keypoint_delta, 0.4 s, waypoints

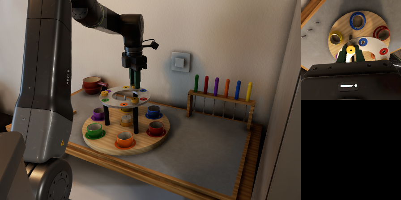R -62 338 871, 0 100 0, 53 0 -85, 24. Base. Camera 511, 0 42 91, 100 1 0

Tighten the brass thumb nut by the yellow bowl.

R500501500535500496464500502 B500500500
